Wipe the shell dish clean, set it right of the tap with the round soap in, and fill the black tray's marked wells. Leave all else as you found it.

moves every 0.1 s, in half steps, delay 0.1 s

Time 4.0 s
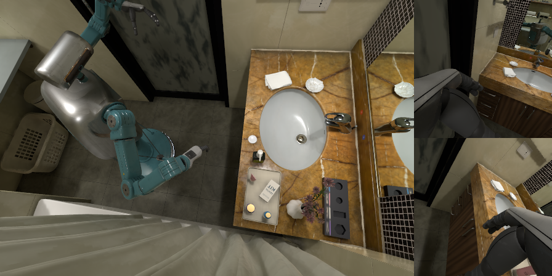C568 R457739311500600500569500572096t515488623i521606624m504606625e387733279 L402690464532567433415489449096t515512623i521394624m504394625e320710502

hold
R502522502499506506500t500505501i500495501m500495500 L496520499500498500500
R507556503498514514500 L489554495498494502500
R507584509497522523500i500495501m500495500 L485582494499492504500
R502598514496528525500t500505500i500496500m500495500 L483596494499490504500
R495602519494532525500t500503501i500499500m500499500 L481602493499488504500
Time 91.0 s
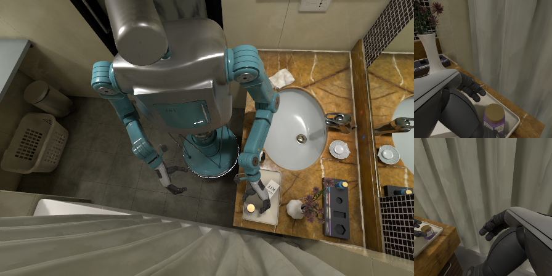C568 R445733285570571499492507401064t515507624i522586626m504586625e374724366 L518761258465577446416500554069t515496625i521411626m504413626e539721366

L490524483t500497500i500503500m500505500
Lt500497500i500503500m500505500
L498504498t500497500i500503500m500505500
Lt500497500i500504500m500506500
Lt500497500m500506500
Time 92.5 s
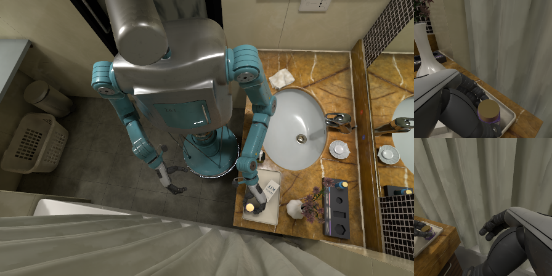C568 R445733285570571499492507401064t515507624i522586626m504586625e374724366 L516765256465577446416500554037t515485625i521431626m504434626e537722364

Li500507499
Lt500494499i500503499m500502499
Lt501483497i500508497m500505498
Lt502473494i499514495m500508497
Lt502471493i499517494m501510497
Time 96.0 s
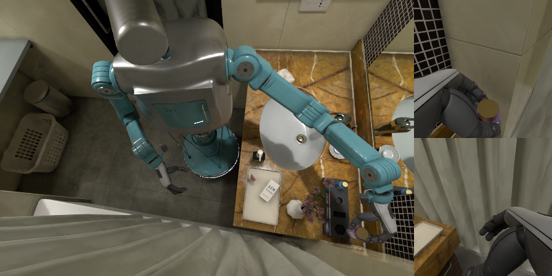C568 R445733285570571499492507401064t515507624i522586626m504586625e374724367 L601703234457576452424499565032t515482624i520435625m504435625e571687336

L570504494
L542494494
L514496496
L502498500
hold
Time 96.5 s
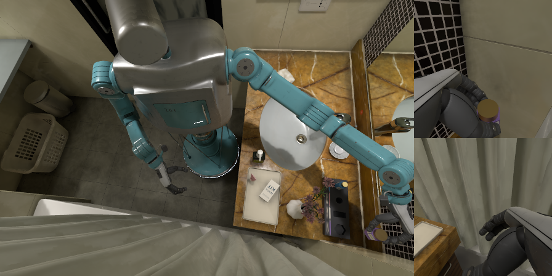C568 R445733285570571499492507401064t515507624i522586626m504586625e374724367 L611704233459577451423500564032t515482624i520435625m504435625e571682331

L500500500
R500508500e504510501 L500508498e500510500
R500522500e509524505 L500522498e500526498
R500536500e511538505 L500538498e500544498
R500548500e509544507 L500550498e498554498
R500558500e509546509 L500558500e497558496
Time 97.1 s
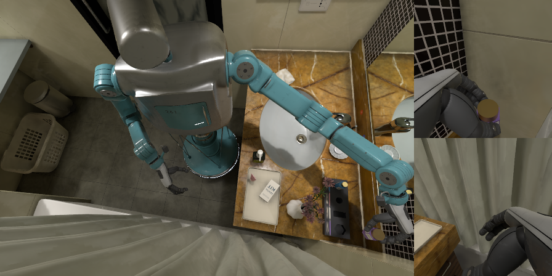C568 R445738285570571499492507401064t515507624i522586626m504586625e375731368 L611710233459577451423500564032t515482624i520435625m504435625e571690330

R500554500500500500500e507544507 L500552500e498556498
R500544500e507544503 L500544500e500552498
R500540500e506544501 L500542500e502550500
R500542500e507544503 L500542500e502550500
R500544500e507542503 L500542500e502550500
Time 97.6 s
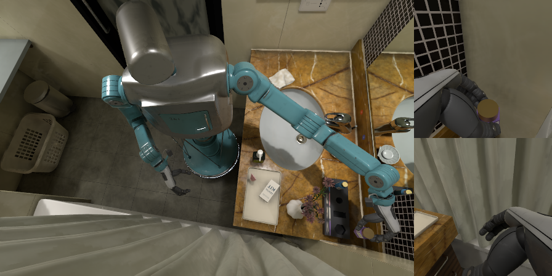C568 R445752285570571499492507401064t515507624i522586626m504586625e377743369 L611723233459577451423500564032t515482624i520435625m504435625e571705330

R500542500e507542503 L500540500t501472493i500517495m501510496e502550500
R500536500e508542501 L500534502e502548500
R500524500e510540499 L500522502e504542497
Re508524501
hold
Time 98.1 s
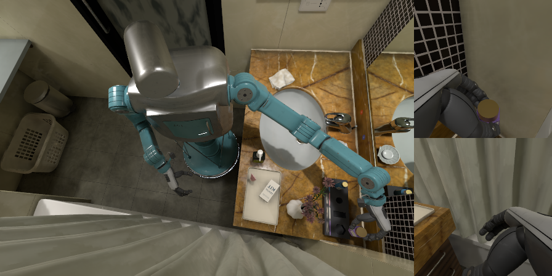C568 R445761285570571499492507401064t515507624i522586626m504586625e379753370 L611732233459577451423500564032t514482624i521435626m505435625e572716330

hold
hold
hold
L500534500t503472493
L498566500
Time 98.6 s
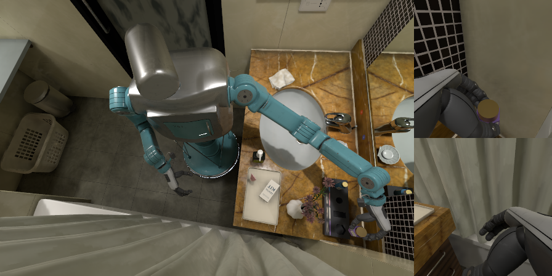C568 R445760285570571499492507401064t515507624i522586626m504586625e379752370 L611732233459577451423500564032t514482624i521435626m505435625e572716330

L498590500
L498594500498498500500
L500584502
L500566500
L500536500
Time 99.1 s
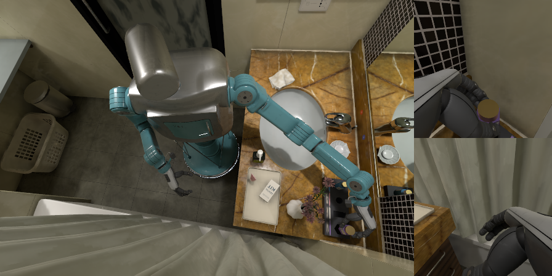C568 R445760285570571499492507401064t515507624i522586626m504586625e379752369 L611754233459576450423500564032t514482624i521435626m505435625e567722329

L498514500t504472493
hold
hold
R500500500 L500500500502500500500
L498500498506500501500
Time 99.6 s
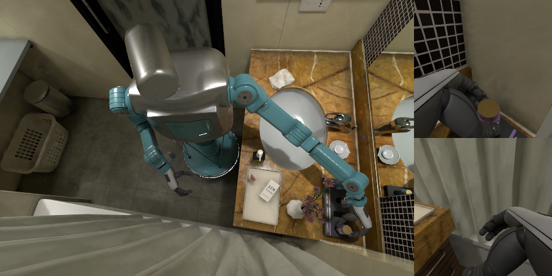C568 R445760285570571499492507401064t515507624i522586626m504586625e379752370 L611757233459576450423500564032t515482624i521435626m505435625e567723329

L497502496509500505500
L499504496
L500506500
L500506500
L500506500
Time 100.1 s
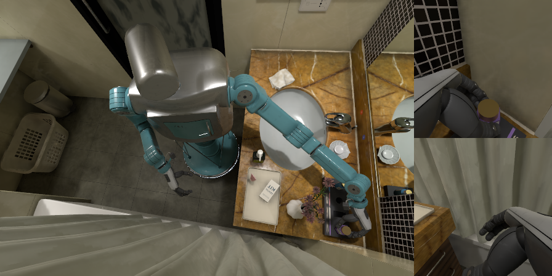C568 R445760285570571499492507401064t515507624i522586626m504586625e379752369 L610759233457578453423496563032t515482624i521435626m505435625e567721327

L500504500
L500506500
L500508500
L500510500
L498512502
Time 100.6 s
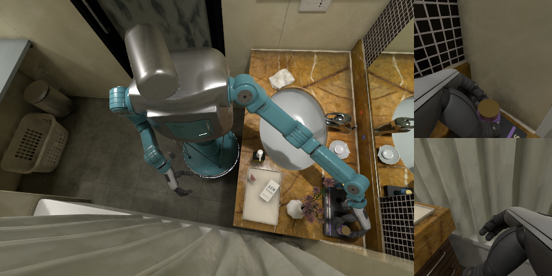C568 R445760285570571499492507401064t515507624i522586626m504586625e379752370 L610760232458577453423496563032t516482624i521435626m505435625e566721327

L498516502
L498518502
L498522502
L499524504
L500500500500500500500
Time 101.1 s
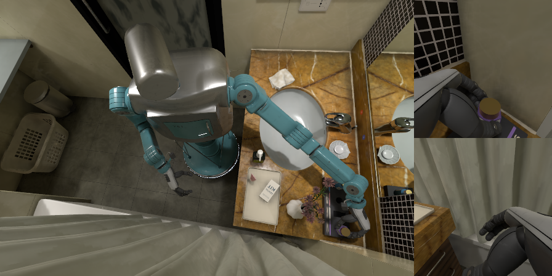C568 R444760285570571499492507401064t515507624i522586626m504586625e379752370 L610761232458577452423497563032t519481624i522434626m505435625e566721326

Lt498473493
hold
hold
L500498500
hold
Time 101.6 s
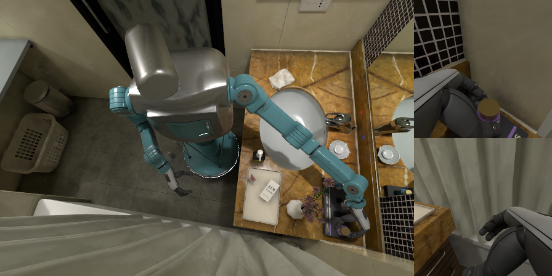C568 R445760285570571499492507401064t515507624i522586626m504586625e379752369 L610761232458577452423497563032t516482624i521434626m505435625e566721326

hold
L502504500
L500508500
L500512500
L500512500
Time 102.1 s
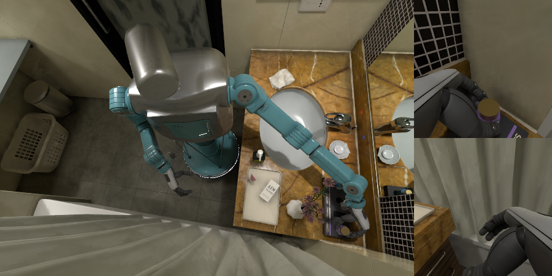C568 R445760285570571499492507401064t515507624i522586626m504586625e379752369 L610763232458577452423497563032t516482624i521434626m505435625e566721326

L500510498
L500506498
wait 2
Lt501480496i499512496m500508497
L500502498t500494499i500503499m500502499
Lt500501500i500499500m500499500
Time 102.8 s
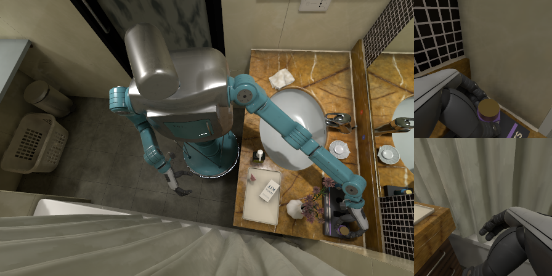C568 R445760285570571499492507401064t515507624i522586626m504586625e379752370 L610763232458577452423497563033t516483624i521435626m505435625e565721326

L500502500i500498500m500498500
Lt500501500i500498500m500497500
L500498500t500501500i500497500m500497501
L503486506t500504500i500492500m500490501
L506470513500502500500t500508500i500486500m500483501
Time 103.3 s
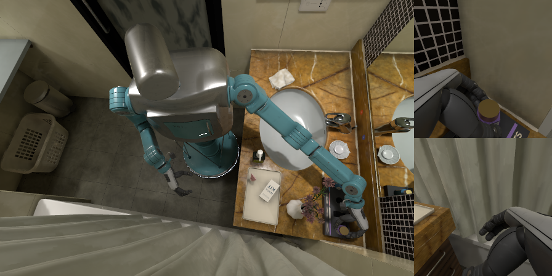C568 R445760285570571499492507401064t515507624i522586626m504586625e379752369 L610763232458577452423497563039t515486624i521432626m505432625e566721326

L509454533496506501500t500506500m500488500
L508444553494512501500t500501500
L505446578492516501500t500497500
L504454596488518502500
L501466607486520502500
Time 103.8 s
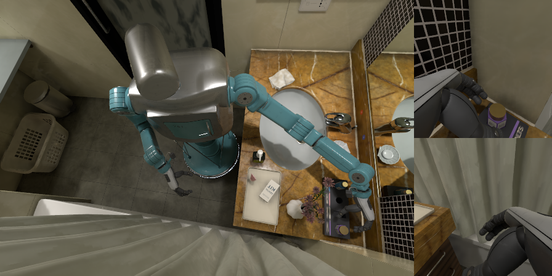C568 R445760285570571499492507401064t515507624i522586626m504586625e379752369 L612751246454575452428500570056t515489624i521419626m505419625e571724343

L498476609486520502500
L492486610486520502500
L485492609486522502500
L468496604490526501500
L446500591494526503500
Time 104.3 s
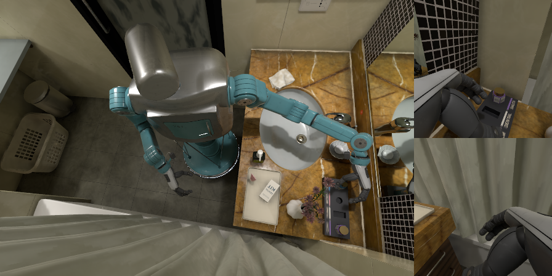C568 R445760285570571499492507401064t515507624i522586626m504586625e379752369 L610745274445568453442509581055t515488625i521418626m505419625e568730363

L423504566501526504500
L404508538507526503500
L394512509510524503500
L389516490512520502500
L390516478514518502500
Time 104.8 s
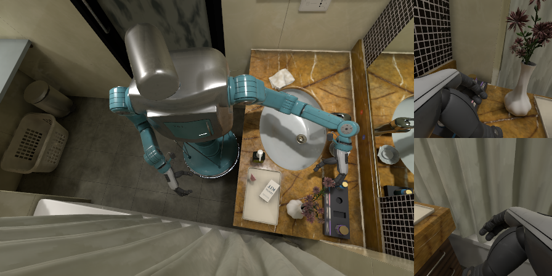C568 R445760285570571499492507401064t515507624i522586626m504586625e379752369 L586747286435569468461505592055t515488625i521418626m505419625e560736373

L391514471516516502500
L391512473516516502500
L392510477514518502500
L391508485512520502500
L394506493512522502500
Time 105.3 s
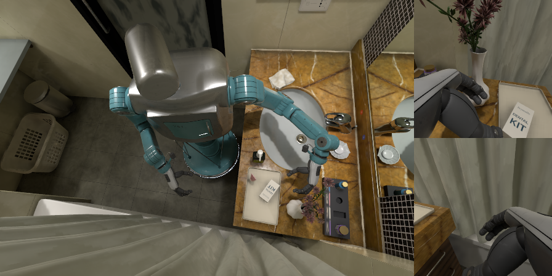C568 R445760285570571499492507401064t515507624i522586626m504586625e379752370 L557750281431572489476492597055t515488625i521418626m505419625e558738372

L408500505508520503500
L431496514505518503500
L462498514
L487500506500504502500
hold
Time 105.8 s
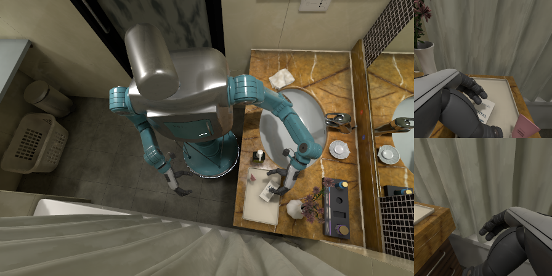C568 R445760285570571499492507401064t515507624i522586626m504586625e379752370 L539750283430571503490486598055t515488625i521418626m505419625e557739372

L502500500
hold
hold
R500496500 L500496500
R500484500e504486501 L500484500e506480501
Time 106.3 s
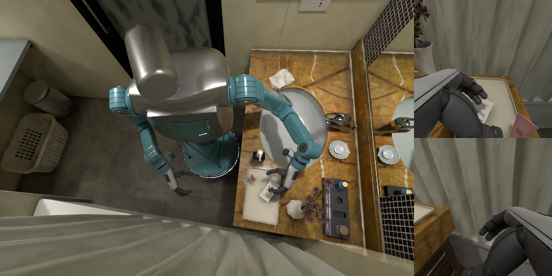C568 R445760285570571499492507401064t515507624i522586626m504586625e379752369 L539750284429571503490486598055t515488625i521418626m505419625e557738372

R500468500e507470505 L500468500e513458506
R500456500e507458503 L500454502e517444508
R500446500e506458499 L500446502e517442508
R500444500e506458499 L500446500e517442506
R500452500e504458501 L500454500e513448504
